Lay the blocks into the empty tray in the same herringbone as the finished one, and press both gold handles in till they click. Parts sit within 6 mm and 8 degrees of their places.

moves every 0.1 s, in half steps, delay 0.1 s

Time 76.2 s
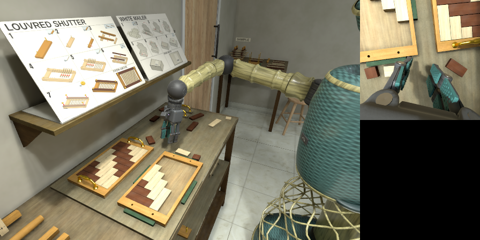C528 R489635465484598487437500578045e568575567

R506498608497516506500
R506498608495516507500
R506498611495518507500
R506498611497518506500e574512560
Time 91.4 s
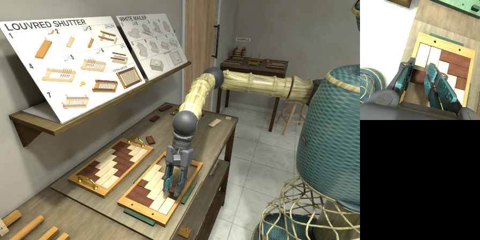C528 R496639386483593467410500544032e543580520

R499502496
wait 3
R500500500
R499500501
hold
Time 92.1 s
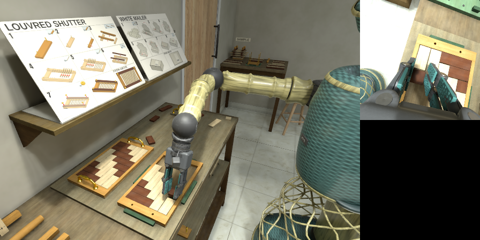C528 R496639385483593466410500544032e543581519

hold
R499502501494500487500
R494504503490500477500
R493508504492500483500
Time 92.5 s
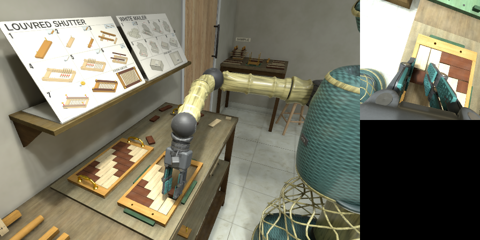C528 R496639385486593465410503544032e543582519

R497508500
R501506499
R500504500500500503500
R499506496505500512500
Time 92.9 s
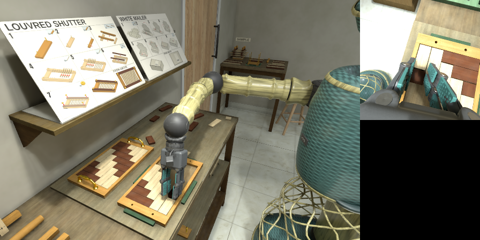C528 R495641385493592462411512544032e543586519

R503508492510500520500
R503506492508500517500
hold
hold
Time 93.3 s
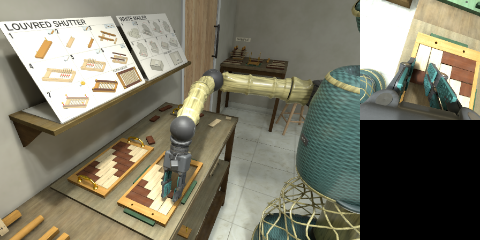C528 R495642384484593466410500544032e543582518

hold
R500500497501500501513
hold
hold
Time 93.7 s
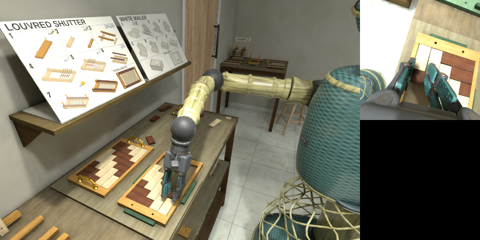C528 R495642384483592466410500544034e543582518

hold
hold
R498492513
R494482532497500500500
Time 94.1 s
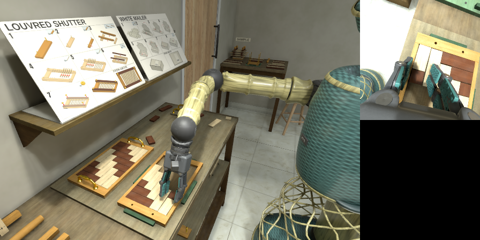C528 R495642384483593466410500544045e543582518

R487474557494500503500
R484472577493500504500e525504578
R480474591490500504500e533512592
R478480601490500504500e538514595
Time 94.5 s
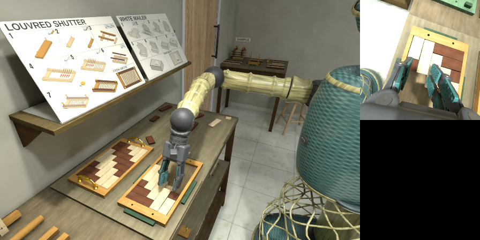C528 R493638395481591463410499544045e546582529

R480486605490500504500e544516595
R478490604488500505500
R477496605488500505500
R477496608490502504500
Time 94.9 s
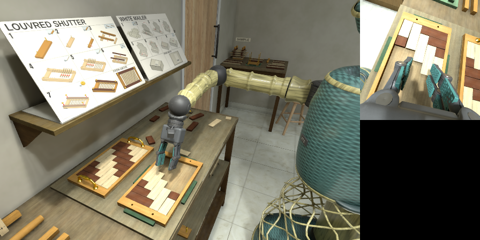C528 R488634417478587456410500544045e555585550

R478500607490502504500
R478498604491500505500
R478498607490500507500
R480500605488500505500e559532565
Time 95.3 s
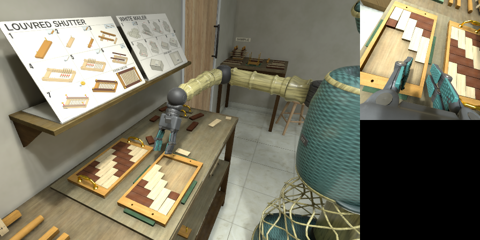C528 R483634441475582449411500545045e568589568

R477502605490500504500e557534559
R477500605491500505500e556526552
R478500604491500505500e556528549
R477496605488502505500
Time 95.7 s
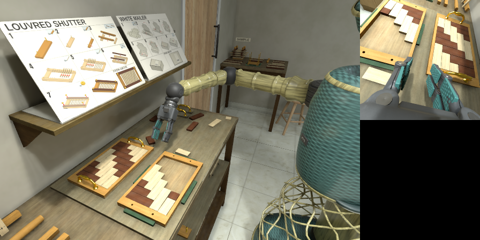C528 R478634463472577443411500545045e580596581

R480504602488500505500
R475498604490500507500
R477500602491500505500
R477498602490502504500
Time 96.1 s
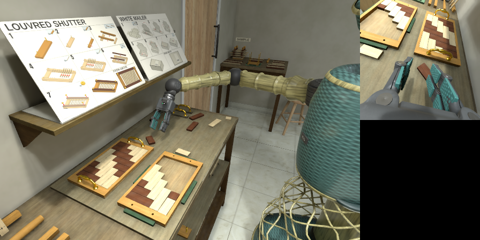C528 R473634487468571437411500545045e591600590

R480500605e533516521
R478500607497500503500e525516515
R478504604
R478508604
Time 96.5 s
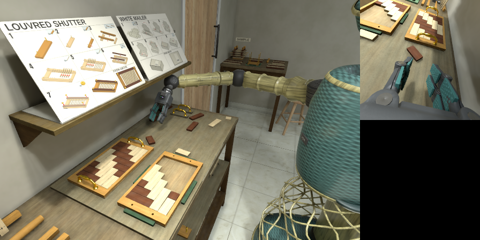C528 R468634510466567434411500545045e598603594

R480516597501502499500
R482522590
R484524571
R489522553
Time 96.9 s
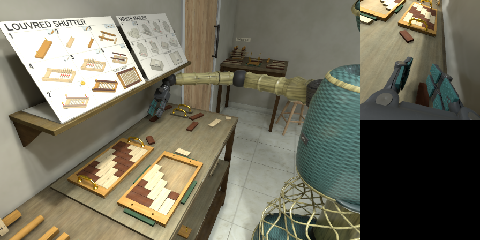C528 R464637531466567434411501546045e601604596

R493518534
R496512517
R498506504
hold
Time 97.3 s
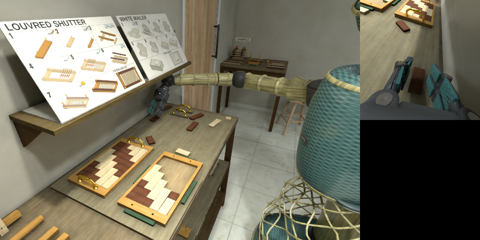C528 R462641540466567434411501546045e601605595

hold
R499510499
R497520500
R499520499
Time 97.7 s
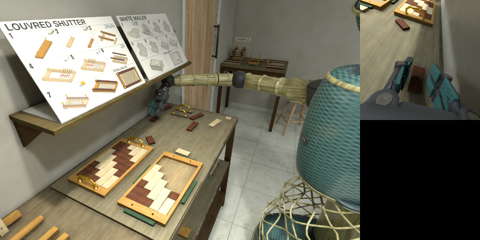C528 R462643540466567434411500546045e600606595

R499510499
hold
hold
R501500499
hold
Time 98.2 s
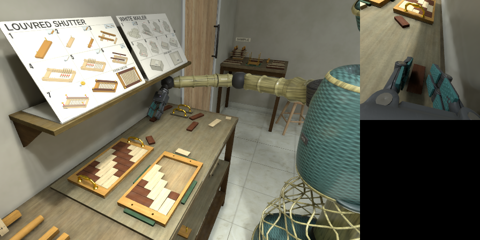C528 R461645540466567434411500546045e600607595

R501498499500500500460
R501498499500500500460
R501498499500500500460
R499500499500500500490
R500496497500500500490
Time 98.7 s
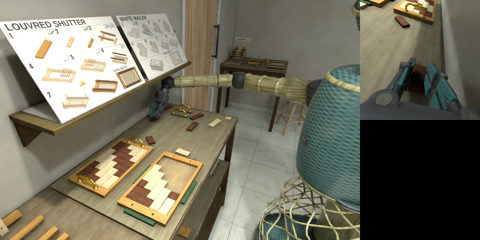C528 R462645540466567434411500546032e600607595

R503484494500502500490
R505472487500504500500
R506464468501508501500
R511464447501514501500e515490511
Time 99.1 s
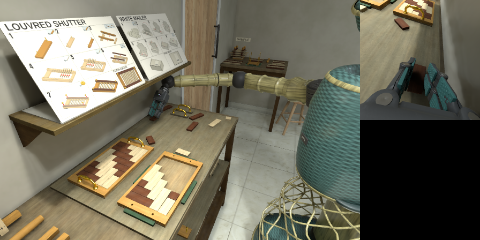C528 R462642539465567434412500547032e601606596

R518468424500522500500
R524478410500528500500
R524484402500532500500
R524488399499532501500
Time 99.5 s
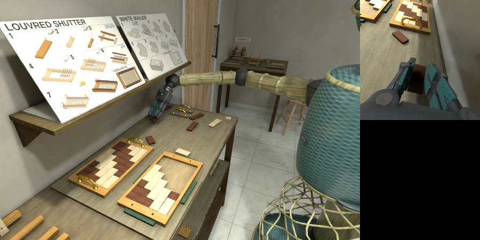C528 R465636524455567441420500560032e604602598

R525494396499532501500
R525500396500530500500e479486489
R525500396499532499500e466492480
R523500398499532499500e456496473
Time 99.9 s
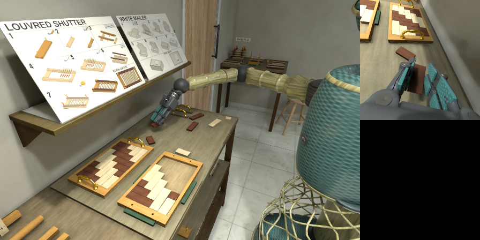C528 R471635502442567453437499577032e603596598

R523496398500532500500e446502465
R523498398500532500500e441508459
R523502398500534500500e433516450
R523498398499532501500e425514436
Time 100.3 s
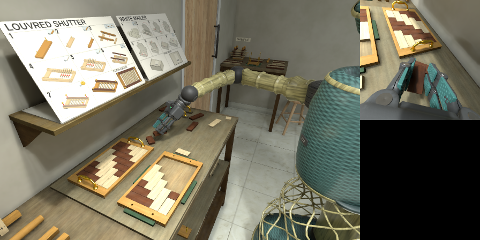C528 R476635480433567468457500590032e592597591

R525502396500532500500e418516425
R523498398500532500500e415512415
R526502395500532500500e412516404
R525498396500532500500
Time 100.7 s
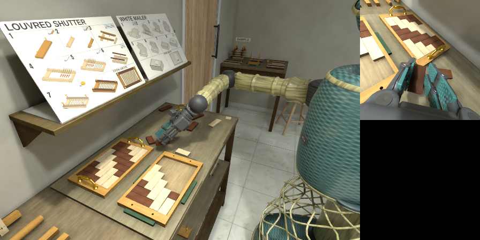C528 R481635458428567484479500598032e575600575

R525500396500532500500
R526500398500532500500
R526500398500534500500e425508368
R526500395501534499500e431508362
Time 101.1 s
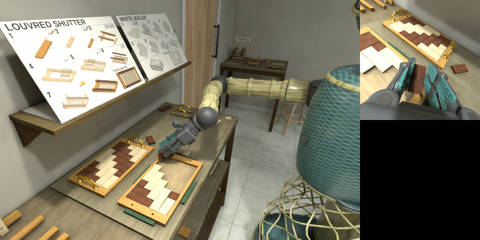C528 R487635436426567502503501600032e557601552

R526504395501532499500e441512359
R527506396500530500500e450492359
R524510405500528500500e459458372
R522510417500526500500e468436385
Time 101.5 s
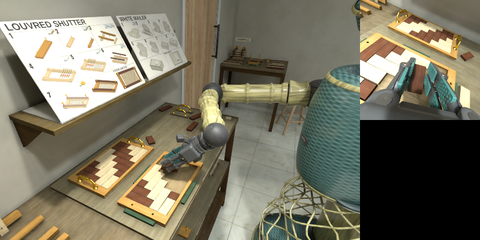C528 R492635414429567520527500596032e544602522

R517510436500520500500e480444407
R512510454500514500500e488454430
R507508472499508499500e492464456
R503506486499504499500
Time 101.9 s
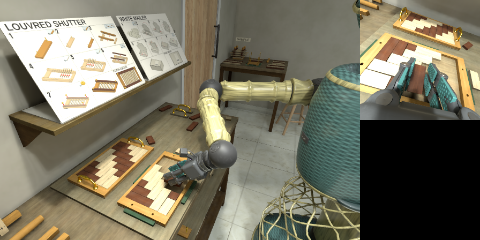C528 R496638399432566531542500591032e539590501

R500498494e500470492
Re500468494
Re502466496
hold
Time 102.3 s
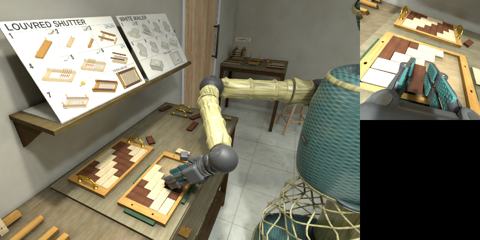C528 R496639397433567532544500590032e539584498

R501498501e500486494
hold
hold
hold
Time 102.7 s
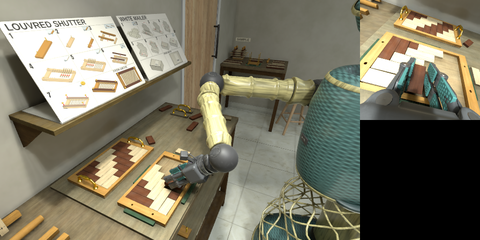C528 R496638397433567532544500590032e539581498

hold
hold
R500504500497502494500e500498500
R497510500495502488500e501488504
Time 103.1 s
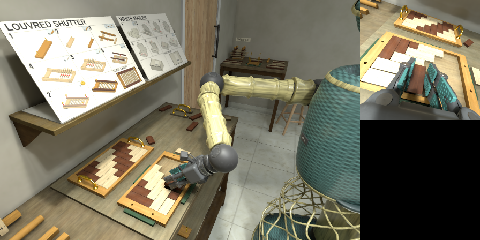C528 R497639397433567532544500590032e539581498

R497512500495500491500e501486501
R500512500497500497500e501482499
hold
R499504499
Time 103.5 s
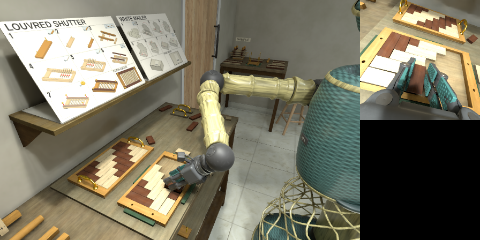C528 R496641397437571531545500590032e540578498

R499502496503500506500e500488492
R502502493505500512500e501472477
R502500493
hold
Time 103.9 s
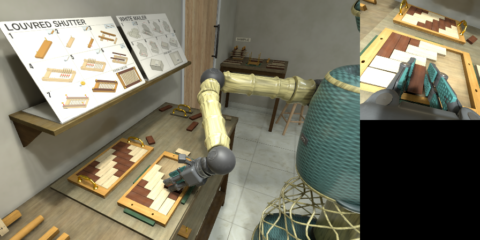C528 R496642397434568532545501590032e540575495

R499502501500500500500
R500502500
hold
hold
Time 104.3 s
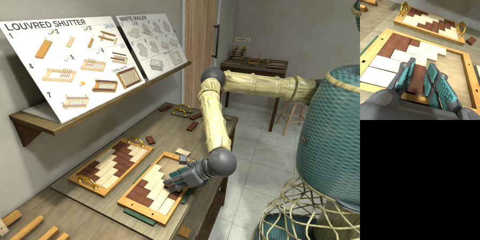C528 R496642396434567533544500590032e540574494

hold
R500500500500500500513
hold
hold
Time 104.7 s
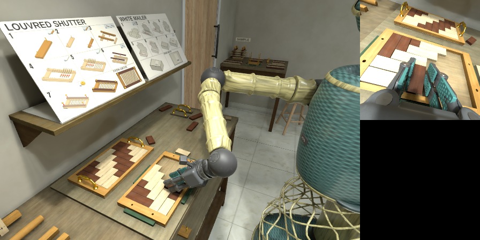C528 R496642396434567533544500590035e540574494

hold
R501492510499496499500
R505480523499492496500
R509470543498486491500
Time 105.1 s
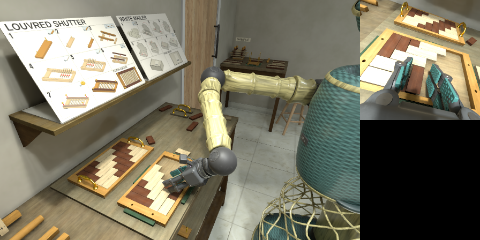C528 R496641398433568531543500590045e540574496

R512468557495478488500
R512472573495472486500
R515478584496468484500
R517486587497468481500
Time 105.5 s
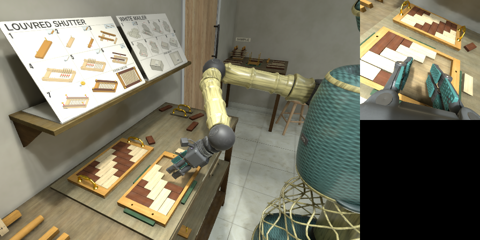C528 R499635411435574518526500596045e543569515

R519490589497468481500
R516496588498466483500
R517500590499466482500e562508625
R518502591501468480500e564510612
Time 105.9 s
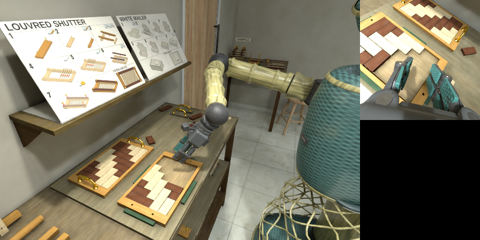C528 R503633430443582501501500600045e554567543

R517502590501468480500e567508604
R517502587502468482500e567506591
R517502587505468482500e567506585
R519502589505468482500e567506577
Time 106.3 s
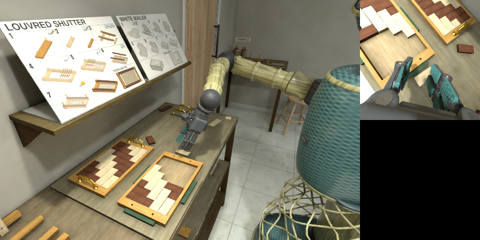C528 R507633449456589490477500597045e568569567

R519502589505468482500e566508570
R517502587508466482500e561508561
R517504587509466483500
R516504588511468485500
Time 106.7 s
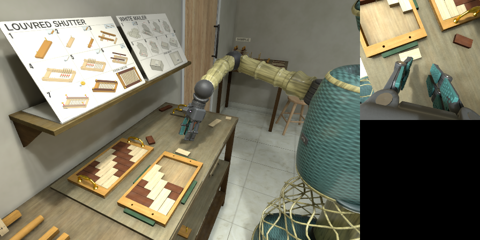C528 R510634469471594484454500589045e583571582

R519502589511468485500
R519502589512468484500e545506535
R517502590513468485500e542508532
R517506587515466487500
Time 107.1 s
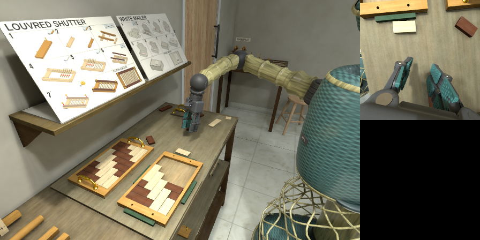C528 R514635488485598486434500575045e594572591

R519512589515466487500
R515518584515470489500
R513524577513472491500
R513526564513476491500
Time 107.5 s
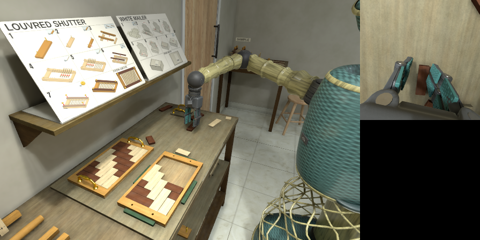C528 R518638507495600493418500557045e603573597

R510526550510482493500e514516509
R506520533509488498500e508516506
R503514519e506504503
R501506507503496500500e504496502
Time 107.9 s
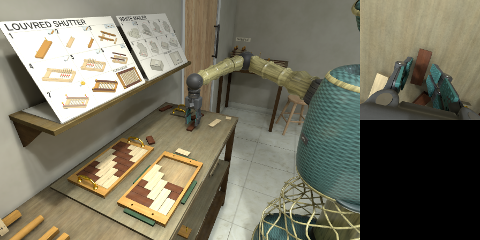C528 R520643517500600499411500546045e607575600

R501502501
hold
hold
R500500497
hold
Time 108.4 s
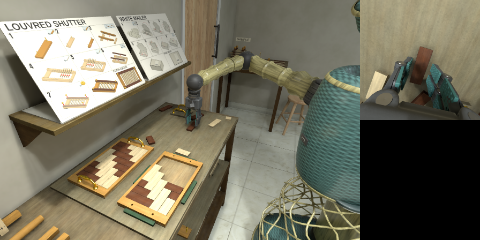C528 R520643518500600500411500545045e608575600

hold
R499510499
R499522499
R500520500
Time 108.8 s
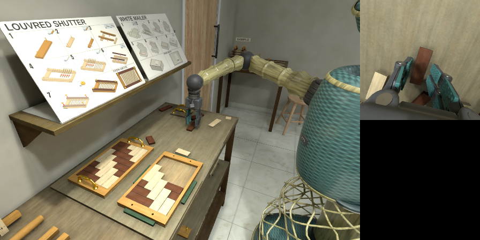C528 R520644517500600500411500545045e607575600

R500510500
hold
hold
hold
